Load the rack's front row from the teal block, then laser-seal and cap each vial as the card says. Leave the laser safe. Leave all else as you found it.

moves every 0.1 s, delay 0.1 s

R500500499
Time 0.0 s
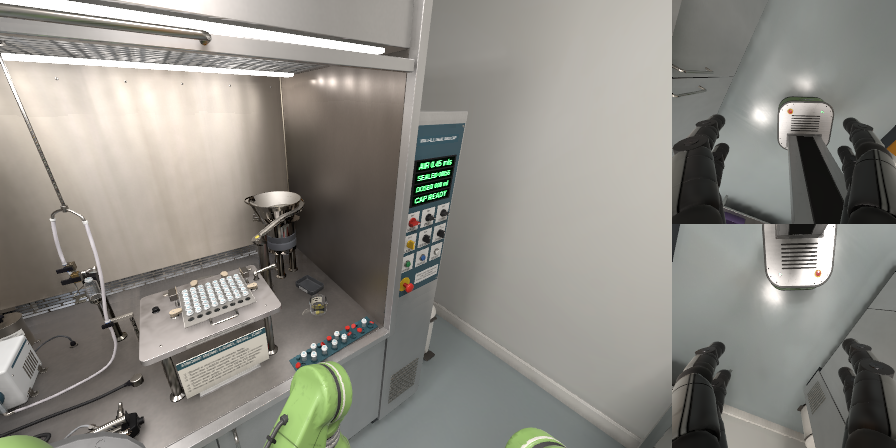C524 R560665293500600500411500546126t518426647i518574647m482574647r482426647e548630223 L492665319500600500589500454126t518574647i518426647m482426647r482574647e456628257 E527524

R506501497501503499500t500506500i500494500m500494500r500506500 L506505511500499500500
R516502493503508496500t500512500i500489500m500489500r500511500 L515513529500498500500
R522504491505511495500t500511500i500489500m500489500r500511500 L520518541500498500500
R524505491505512494500t500509499i500489499m500489499r500511499e498512488 L522519544501498500500e513509522
R524505491505512494500t500506500i500489500m500489500r500511500e498503493 L515518544501495499500e518505535
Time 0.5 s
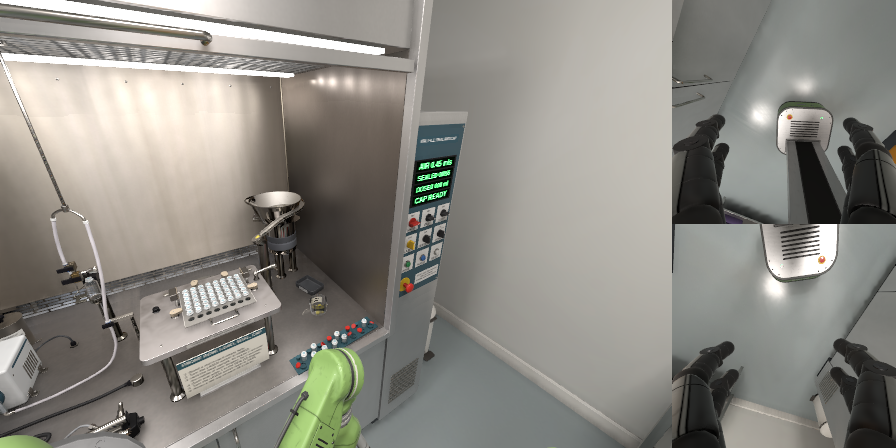C524 R569666290507600506419502558107t518439647i518561647m482561647r482439647e547635218 L500672335500600499590500457126t518574647i518426647m482426647r482574647e464631271 E527524

R523504490505512494500t500505500i500489500m500489500r500511500 L502516543501492499500
R523504490505512494500t500506500i500488500m500488500r500512500 L481512535502490499500
R522503491505512494500t500507500i500489500m500489500r500511500 L461507523502488499500
R522504490505512494500t500508500i500489500m500489500r500511500 L450504515501487500500
R523504490504512494500t500508500i500488500m500488500r500512500 L448502511501487500500
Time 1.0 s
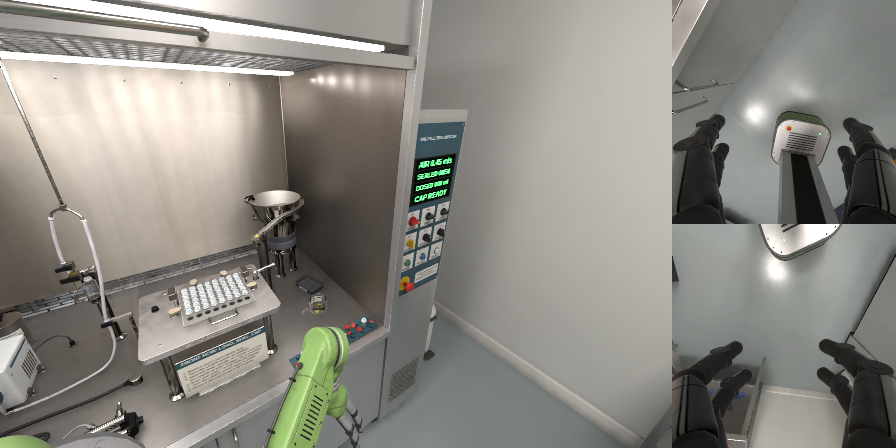C524 R582668285519597512435504576080t518449647i518544647m482544647r482456647e545640213 L488677351501600499597499476126t518574647i518426647m482426647r482574647e465633281 E527524

R523504491504512494500t500508500i500488500m500488500r500512500e496507494 L447502511501487501500e494500499
R523505491505512494500t500509500i500488500m500488500r500512500e498501496 L448503511500487501500e490498503
R524505491505512494500t500509500i500488500m500488500r500512500 L448502511500487501500
R524504490505512494500t500511500i500489500m500489500r500511500 L448501511501487501500
R523504490505512494500t500512500i500494500m500494500r500506500 L447502511501487501500
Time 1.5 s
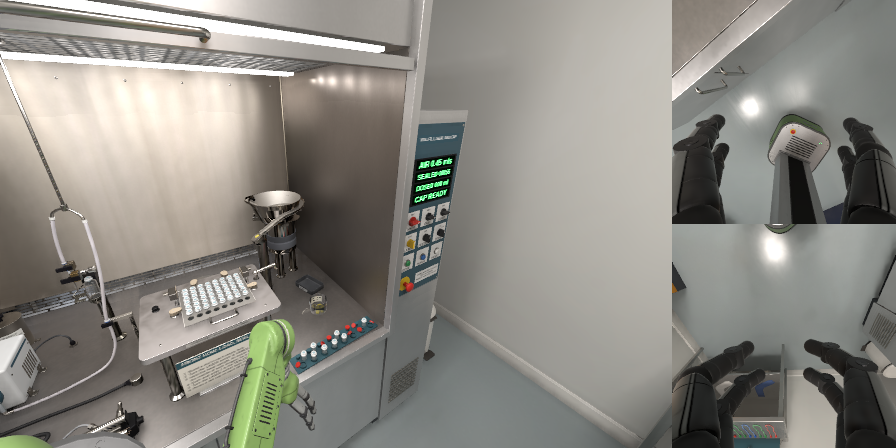C524 R596670281532594515454502589049t518462647i518527647m482527647r482473647e542643210 L459679358501600500600499500126t518574647i518426647m482426647r482574647e459633283 E527524

R522505491505512494500t500512500i500495500m500495500r500505500 L447502511500487501500
R516503493504509495500t500505500i500498500m500498500r500502500 L462502507500491501500
R507501496t500508498i500485496m500485496r500515496 L483500503501496501500
R502499498500501499500t500503500i500499500m500499500r500501500
Rt500506499i500494498m500494498r500506498
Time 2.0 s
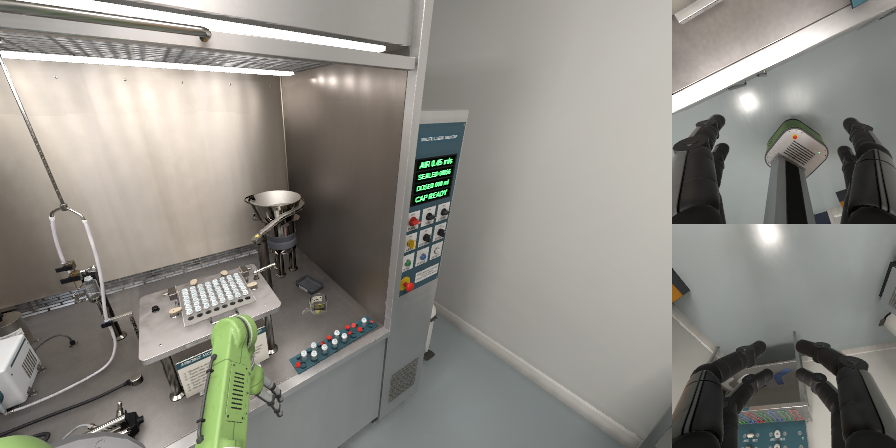C524 R603672278540591515466500594027t518475646i518518645m482518645r482482645e542646208 L444680362501600500599499514126t518574647i518426647m482426647r482574647e455633287 E527524

R500500499t500502501i500506502m500506502r500494502
L500499499500500500500
Ri500505501m500505501r500495501
B503500505
B509500514
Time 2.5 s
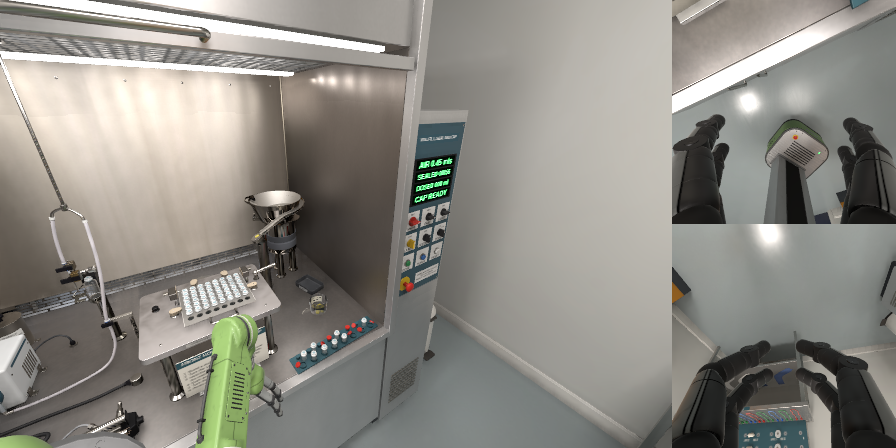C524 R603672278540590515466500594028t518478647i518522647m482522647r482478647e542646209 L444680362500600500599500514126t518574647i518426647m482426647r482574647e455633288 E527524

B515500523
B520500532
B525500540
L501501501 B530501548
B534501556
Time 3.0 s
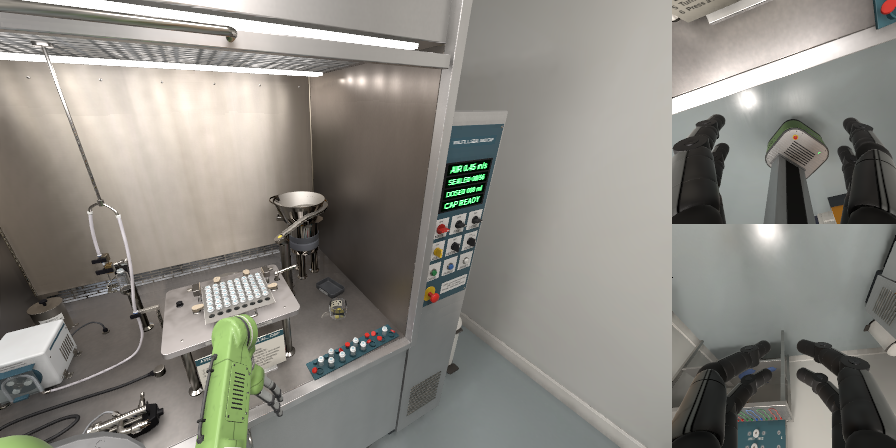C523 R603672278540591515466500594029t518478647i518522646m482522646r482478647e541646209 L444680362500600500599500514126t518574647i518426647m482426647r482574647e455633288 E527524

B538501562
B542501567
B545502572
B547503576
B549503579
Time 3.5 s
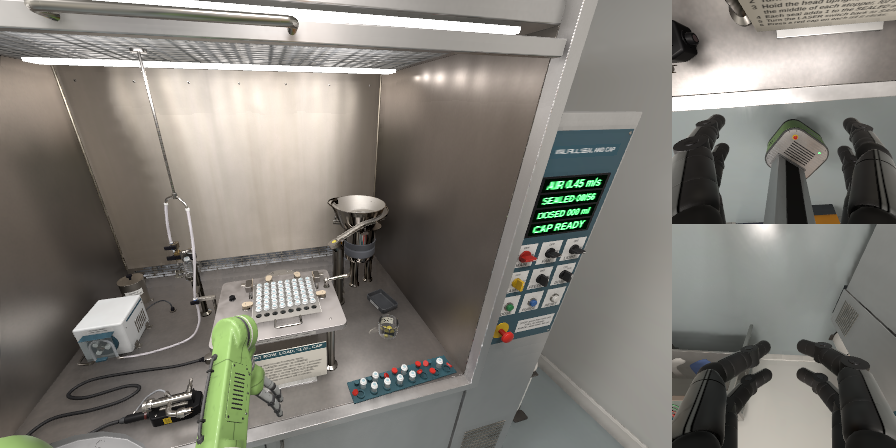C523 R603672279540591515466500594029t518478647i518522646m482522646r482478647e541646209 L443680362500600500599500514126t518574647i518426647m482426647r482574647e454633288 E527524

B550502580
B550502581
B550503580
B549503579
B547502576
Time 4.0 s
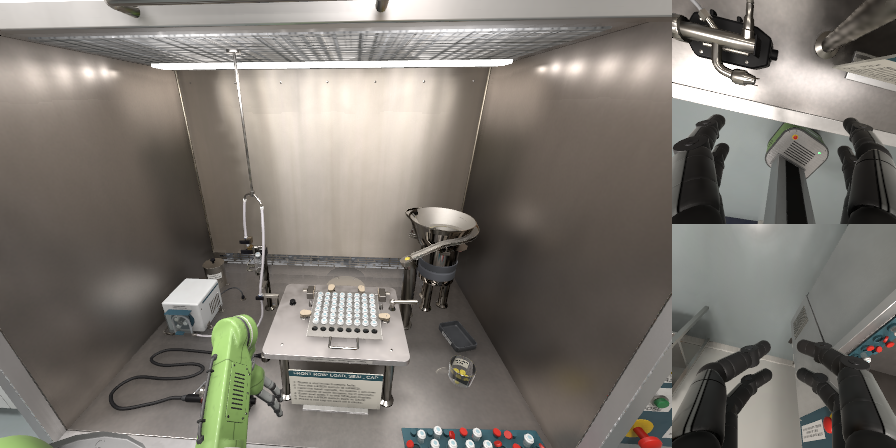C524 R603672278540591514466500594029t518478647i518522646m482522646r482478647e539646205 L443680362500600500599500514126t518574647i518426647m482426647r482574647e455633286 E527524

B545502573
B542502568
B538501562
B534501556
B531501549
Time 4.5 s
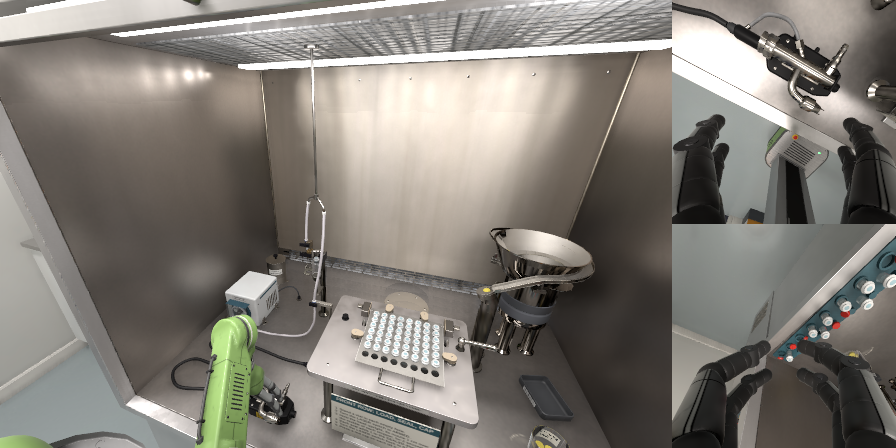C524 R603672278540591514466500594029t518478647i518522646m482522646r482478647e540646205 L443680361500600500599500514126t518574647i518426647m482426647r482574647e455633286 E527524

B526500541
B520500533
B514500524
B509500515
hold
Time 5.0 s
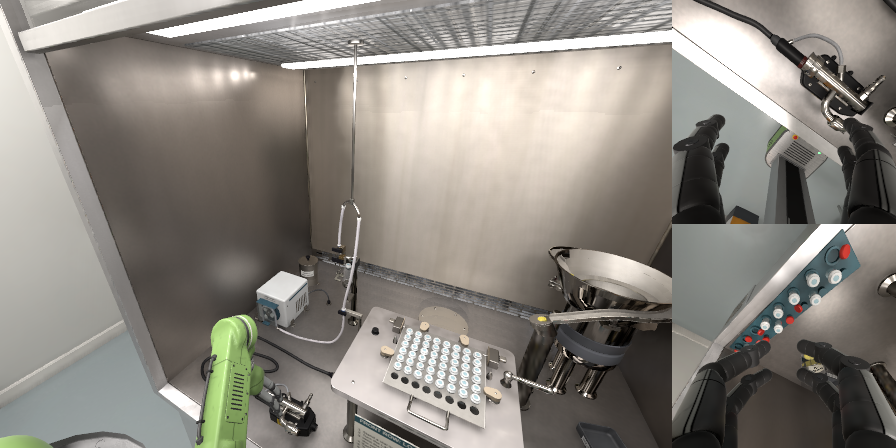C524 R603672277540591514466500594029t518478647i518522646m482522646r482478647e541646207 L443680361501600500599500514126t518574647i518426647m482426647r482574647e455633286 E527524

hold
hold
hold
hold
hold
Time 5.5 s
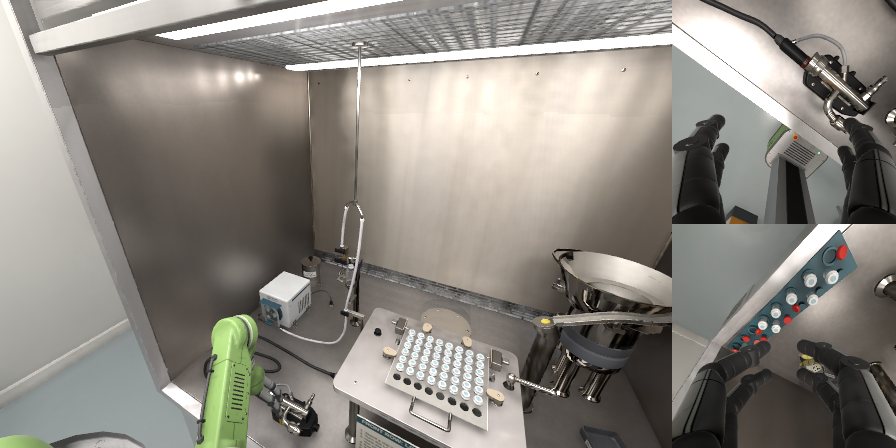C524 R603672278540591514466500594029t518478647i518522646m482522646r482478647e542646209 L444680362500600500599500514126t518574647i518426647m482426647r482574647e455633288 E527524

hold
hold
hold
E498501
E481512
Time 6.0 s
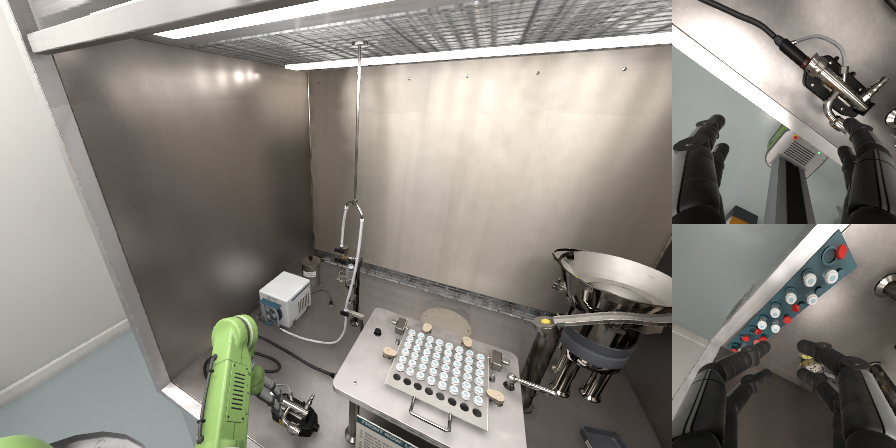C524 R603672278540591515466500594029t518478647i518522646m482522646r482478647e542646209 L444680362500600500599500514126t518574647i518426647m482426647r482574647e455633287 E527524

E453531
E424550
E409560
E416555
E443537
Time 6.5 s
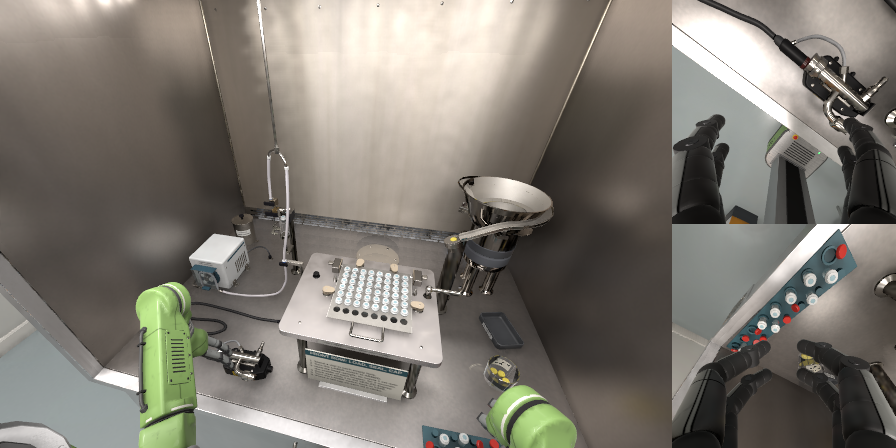C537 R579667313532591528435500576029t518478647i518522646m482522646r482478647e546641226 L400675335500600500588500548126t518574647i518426647m482426647r482574647e437628269 E506537

hold
hold
hold
hold
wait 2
R489509503500508500500
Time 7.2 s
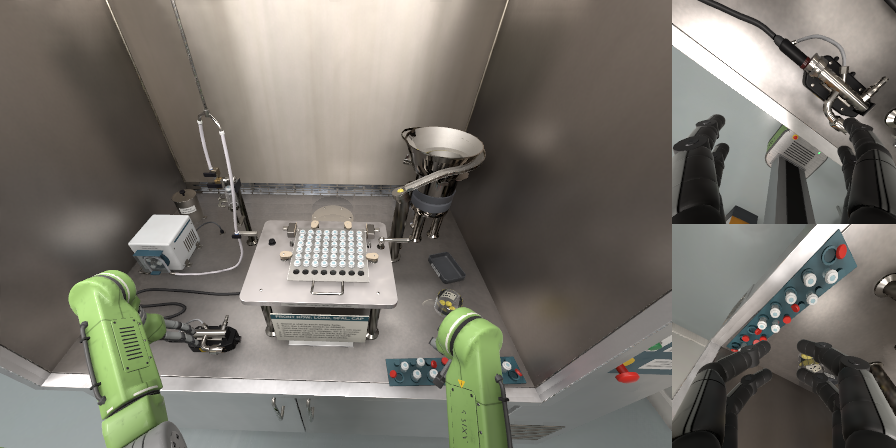C541 R570666321529591531427500569029t518478647i518522646m482522646r482478647e546640232 L390674325500600500582500557126t518574647i518426647m482426647r482574647e433627263 E500541

R477518507500516500500
R473522509500519500500
R473522510500519500500
R473523509500518501500
R474525508501518501500
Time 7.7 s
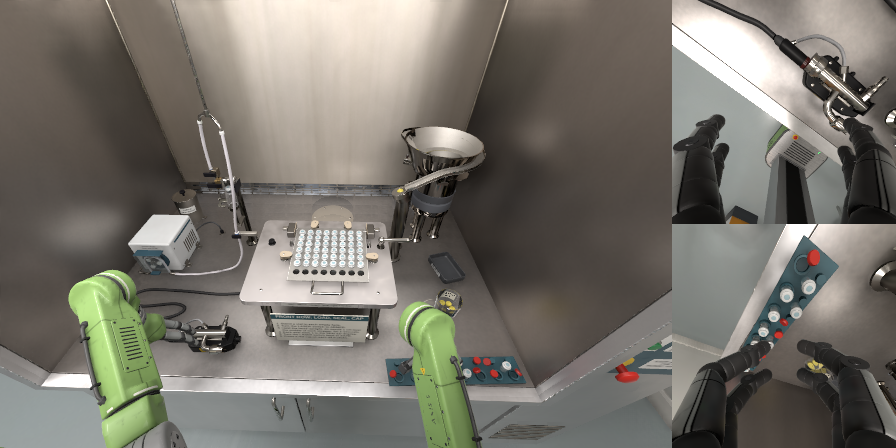C541 R557676326538590520451501587029t518478647i518522646m482522646r482478646e547643242 L390674325500600500582500557126t518574647i518426647m482426647r482574647e433627263 E500541

R479531506501515501500
R486533504500510501500
R493522502
R498509500
hold
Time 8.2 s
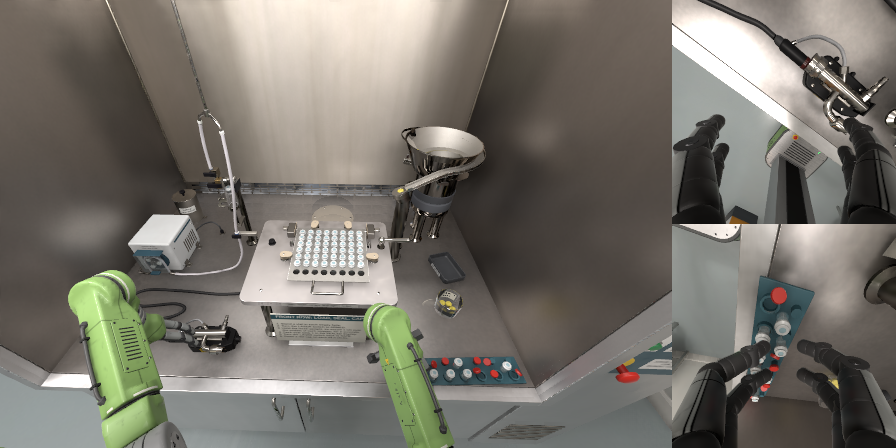C541 R549690329541590513469501595029t518478647i518522646m482522646r482478647e545646247 L390674325500600500582500557126t518574647i518426647m482426647r482574647e434627263 E500541

hold
hold
hold
hold
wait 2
R501499498
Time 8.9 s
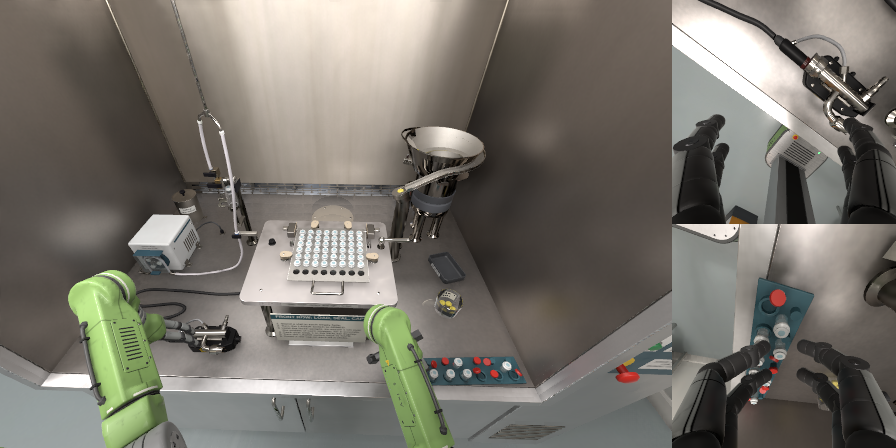C541 R549690329540591513468500595029t518478647i518522646m482522646r482478646e545646247 L390674325500600500582500557126t518574647i518426647m482426647r482574647e434627263 E500541

hold
hold
hold
R501511499500502500500
R501521498
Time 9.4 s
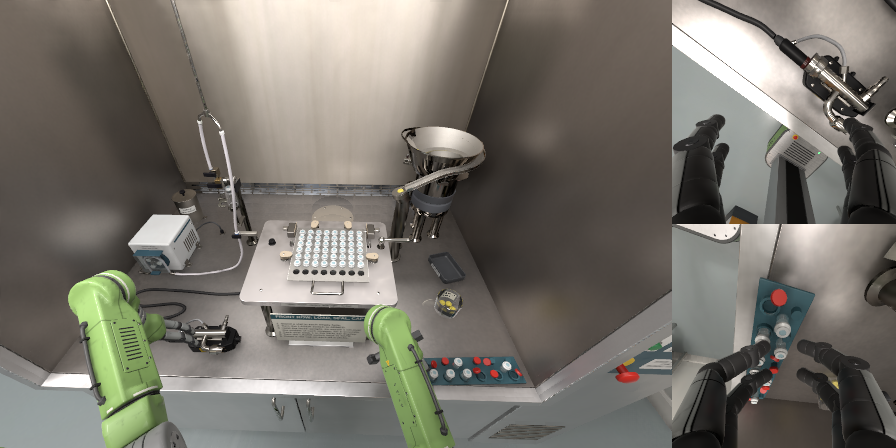C541 R549692328540591513470500595029t518478647i518522646m482522646r482478647e545646247 L390674325500600500582500557126t518574647i518426647m482426647r482574647e434627263 E500541

R502517498501501500500
R501508499
hold
R500500499500500500500
hold
hold
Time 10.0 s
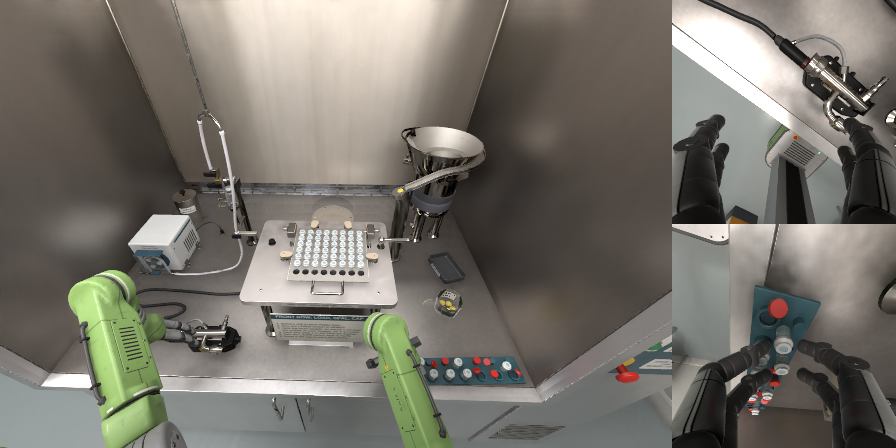C541 R550697328541591513471500596029t518478647i518522646m482522646r482478647e546648246 L390674325500600500582500557126t518574647i518426647m482426647r482574647e434627263 E500541

Rt500503500i500497500m500497500r500503500
Rt500509500i500492500m500492500r500508500
Rt500504500i500497500m500497500r500503500
Rt500504499i500494499m500494499r500506499
Rt500503498i500494498m500495498r500505498
Rm500494498r500506498
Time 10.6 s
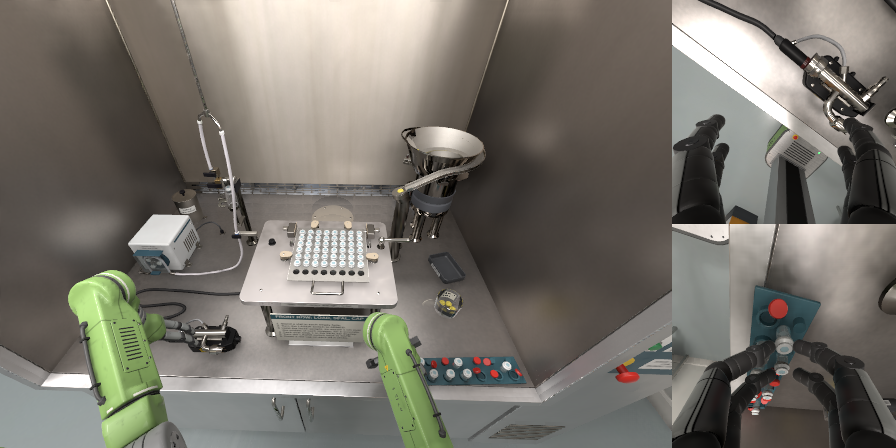C541 R550697328541591513471500596018t518484646i518517646m482517646r482483646e546648246 L390674325500600500582500557126t518574647i518426647m482426647r482574647e434627263 E500541

Rt500504499
Rm500498500r500502500
hold
R501495499
R500487499
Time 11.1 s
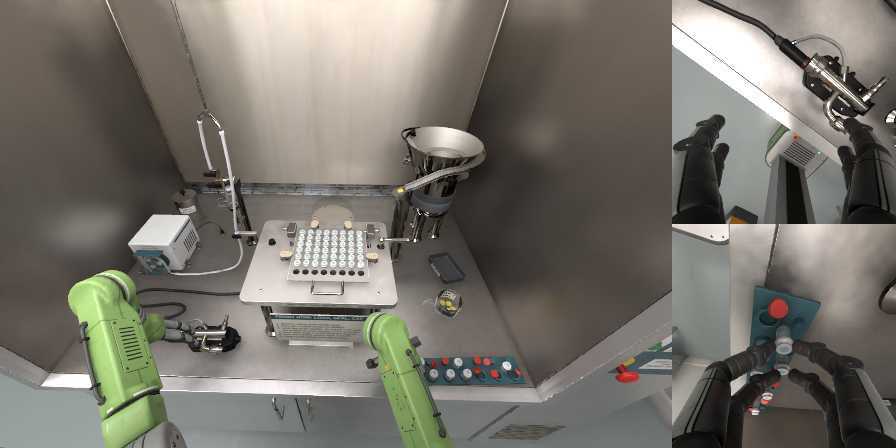C541 R550697328541591513471500596016t518485646i518517646m482512645r482488645e546648246 L390674325500600500582500557126t518574647i518426647m482426647r482574647e434627263 E500541

R499471500
R497456502501498500500
R493451505502496499500
R488452509503494499500
R485453511504493499500
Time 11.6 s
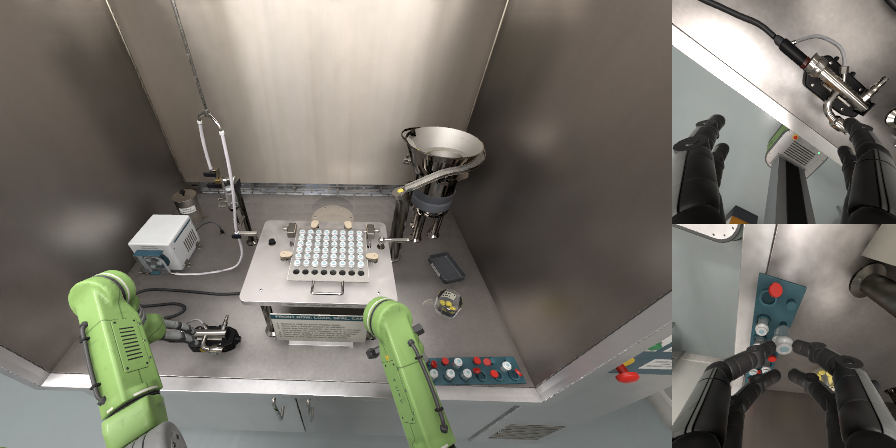C541 R547677330540590517466497594016t518485646i518517646m482512645r482488645e544642250 L390674325500600500582500557126t518574647i518426647m482426647r482574647e434627263 E500541

R485453511504493499500
R485454511504493499500
R485454513504492499500
R483456517503492499500
R482459521502492499500
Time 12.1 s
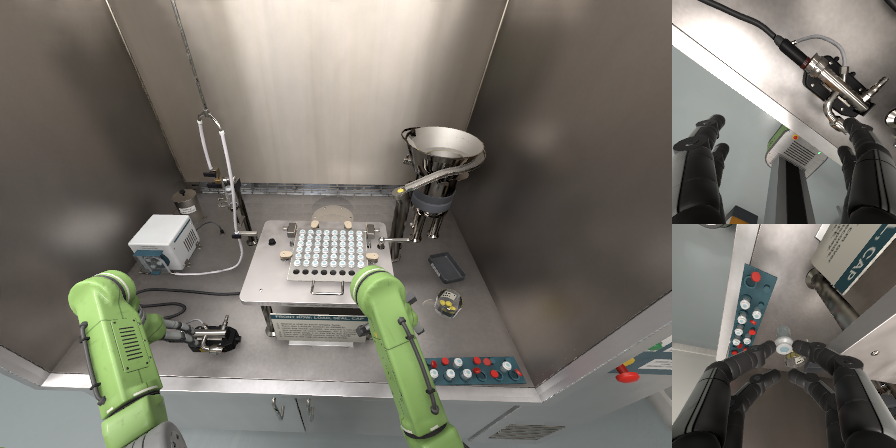C541 R538651338538587530453491588016t518485646i518517646m482512645r482488645e540632258 L390674325500600500582500557126t518574647i518426647m482426647r482574647e434627263 E500541

R481463526501491500500
R480468531499490500500
R478474535498490500500e485473534 Le500501500
R478480539497490500500
R478488542495490500500
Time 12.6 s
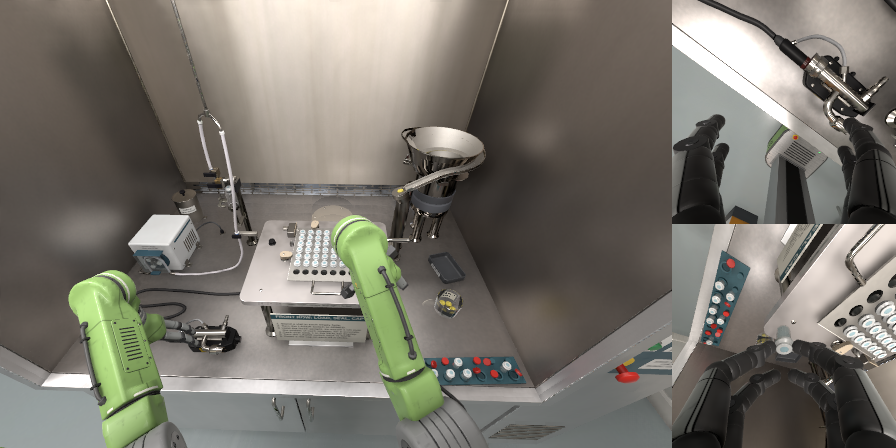C541 R527635355534588534439493579016t518485646i518517646m482512645r482488645e532619276 L390674325500600500582500557126t518574647i518426647m482426647r482574647e434628263 E500541

R480497542494491500500
R486510532496493500500
R492521520498495501500
R497519508
R500510501
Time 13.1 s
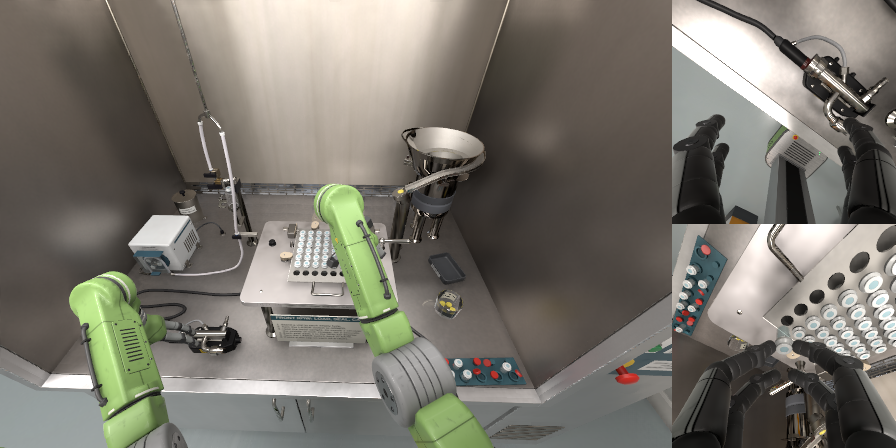C541 R518639372530591529429501571016t518485646i518517646m482512645r482488645e527616289 L390675324500600500582500557126t518574647i518426647m482426647r482574647e434628262 E500541

R501504498
hold
R501501499
hold
hold
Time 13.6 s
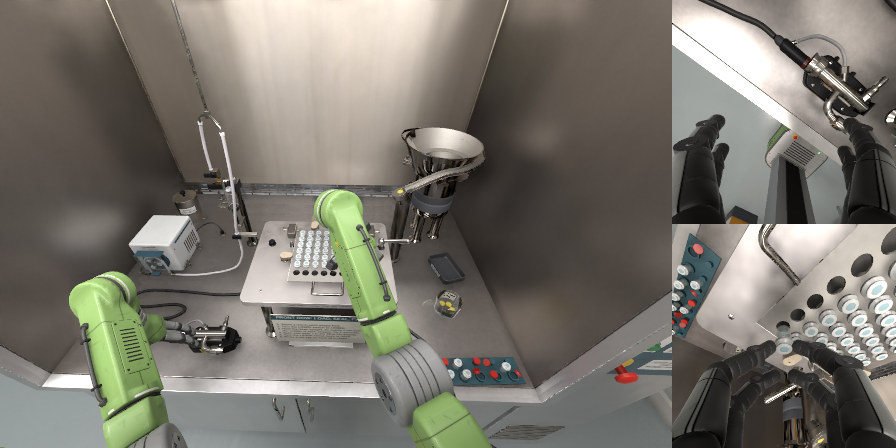C541 R518641372530591530429500571016t518485646i518517646m482512645r482488645e527618289 L390675324500600500582499557126t518574647i518426647m482426647r482574647e434628263 E500541

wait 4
R501499498
hold
hold
R502499499
hold
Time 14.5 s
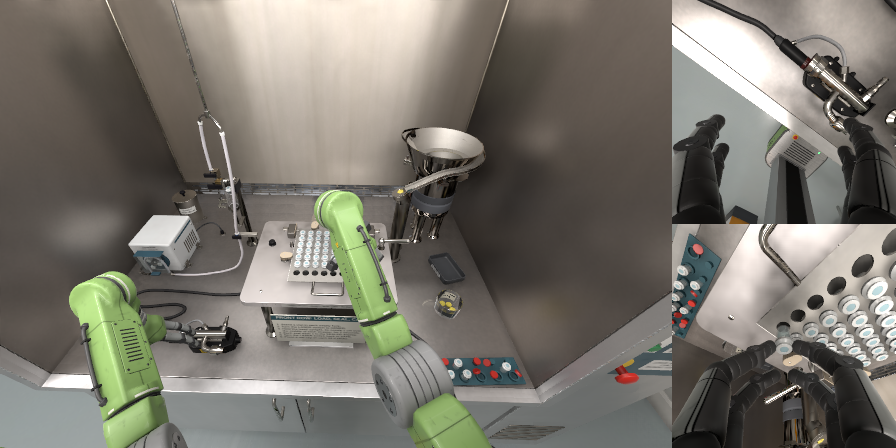C541 R518641372530591530429500571016t518485646i518517646m482512645r482488645e527618289 L390675324500600500582500557126t518574647i518426647m482426647r482574647e434628263 E500541

hold
R502501500
R503503501
R502503500
hold
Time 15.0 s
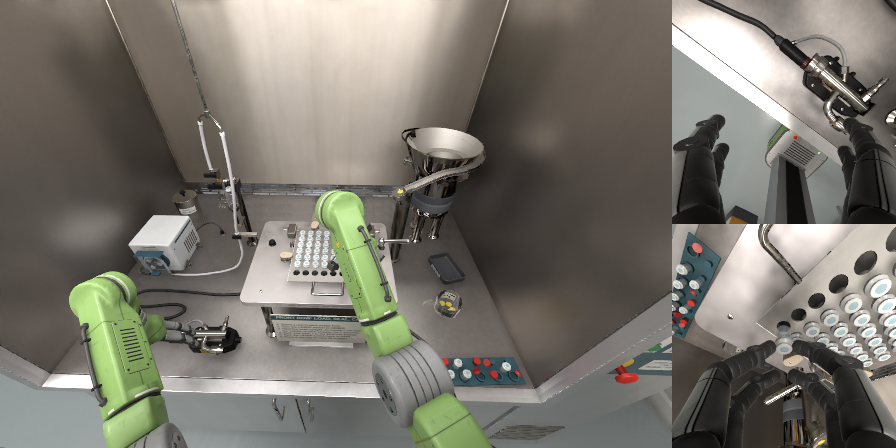C541 R519642373530591530429500571016t518485646i518517646m482512645r482488645e527618289 L390675324500600500582500557126t518574647i518426647m482426647r482574647e434628263 E500541

R501500499
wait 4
R501500498
hold
R501501498
R501502499
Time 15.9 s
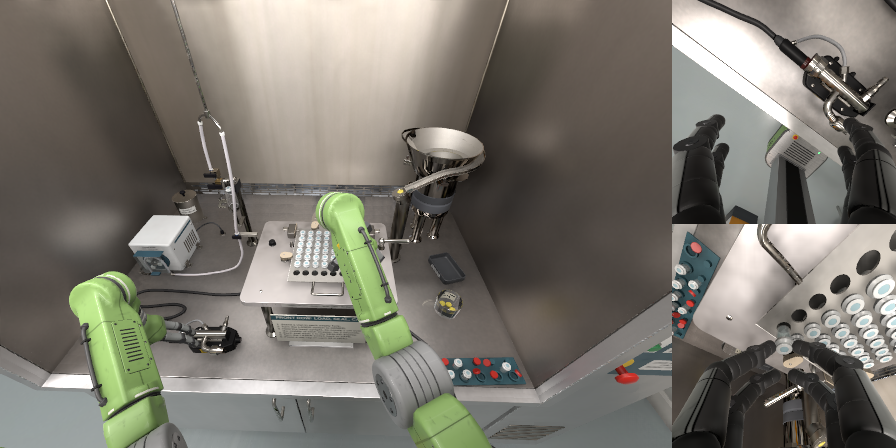C541 R519642372530591530429500571016t518485646i518517646m482512645r482488645e527619289 L390675324500600500582500557126t518574647i518426647m482426647r482574647e434628263 E500541

R501505499
R501505499
R501503499
hold
hold
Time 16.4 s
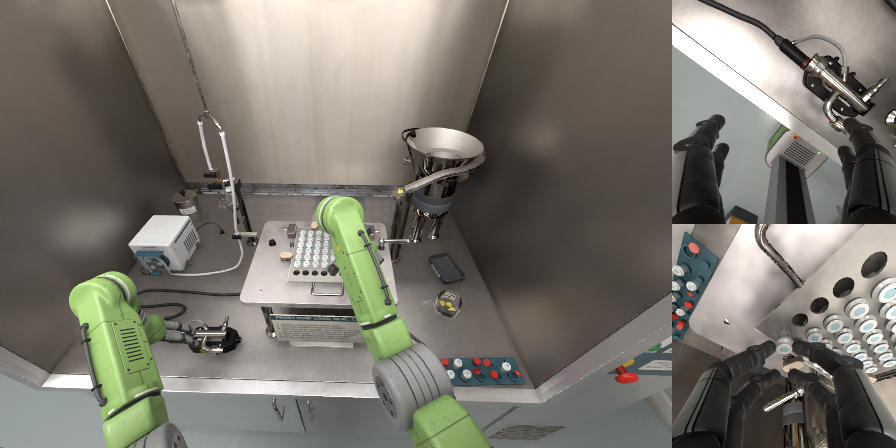C541 R519644372530591530429500571016t518485646i518517646m482512645r482488645e527620289 L390675324500600500582500557126t518574647i518426647m482426647r482574647e434628263 E500541

R501504498
R501509498
R501509499
R501505499
hold
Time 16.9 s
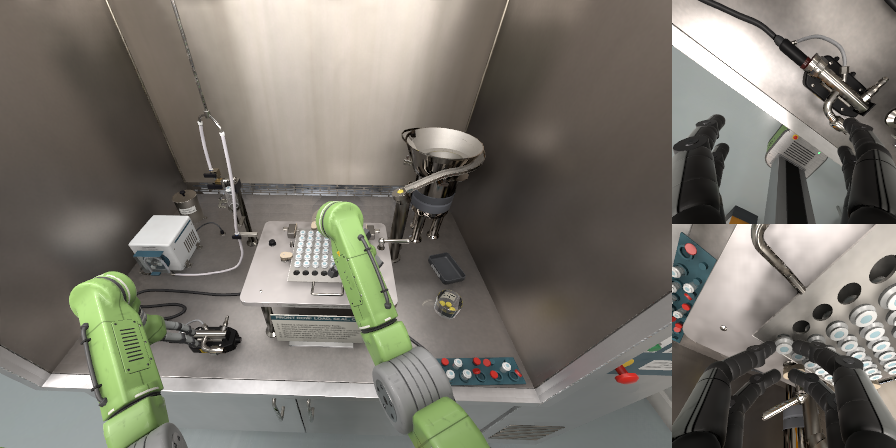C541 R519648372530591530429500571016t518485646i518516646m482512645r482488645e528622288 L390675324500600500582500557126t518574647i518426647m482426647r482574647e434628263 E500541

hold
Rt500501500i500498500
R501501499t500499500i500499500
Ri500501500m500501500r500499500
R501500499t500498500i500502500m500502500r500498500
R501497499t500497500i500503500m500503500r500497500
R503493497t500497500i500504500m500504500r500496500
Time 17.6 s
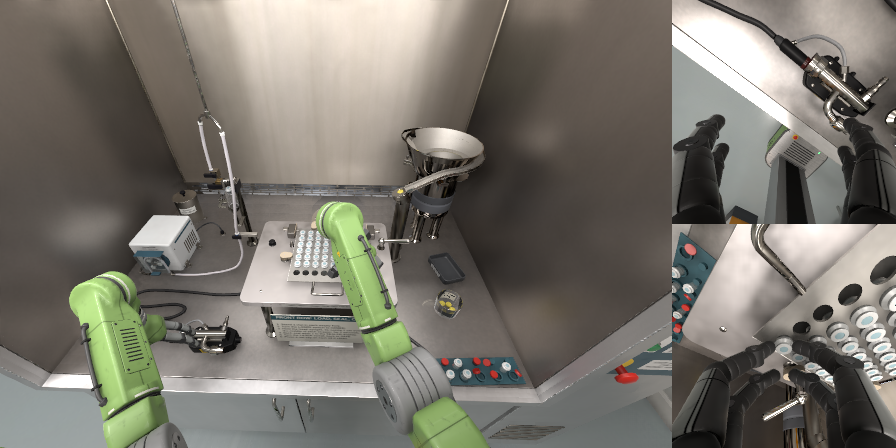C541 R519648372530591530429500571020t518482646i518518646m482513645r482487645e528622288 L390675325500600500582500557126t518574647i518426647m482426647r482574647e434628263 E500541

R509484486t500495500i500506500m500507501r500493501
R517478472500499500500i500503500m500507501r500493501
R525486461500498500500m500506501r500494501
R529499455500498500500
R531510455499498500500
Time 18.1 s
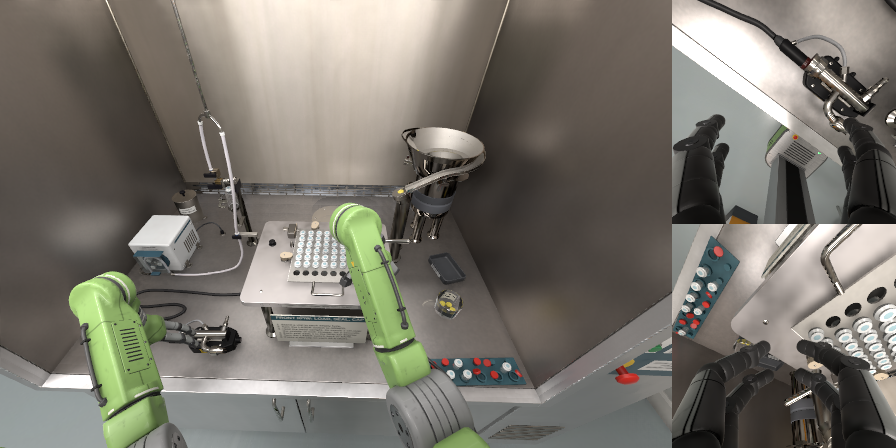C541 R528642357528590532427499568029t518478646i518522646m482521646r482479646e534624275 L390675324501600500582499557126t518574647i518426647m482426647r482574647e434628263 E500541

R531517457499498499500e521515456 Le500501501
R529524460499498499500
R528529463499498499500
R527535467499498500500
R526540471499498500500
